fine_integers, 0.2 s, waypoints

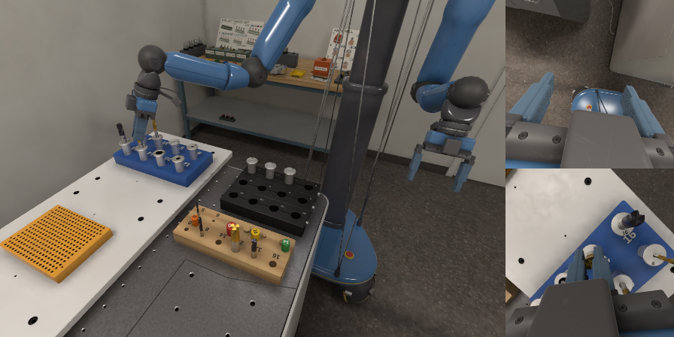R 568 -569 1041, 31 -22 -92, -59 -81 0, 13. L 377 240 1013, 37 0 -93, 1 -100 0, 94. Base. Camera 1068 40 1449, -73 -33 -60, -42 91 1
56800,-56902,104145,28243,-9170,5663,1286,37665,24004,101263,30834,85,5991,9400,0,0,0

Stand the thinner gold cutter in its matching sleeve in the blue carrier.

56814,-56911,104010,28246,-9170,5660,2386,37671,23995,101262,30835,86,5990,9400,-12,-7,-1
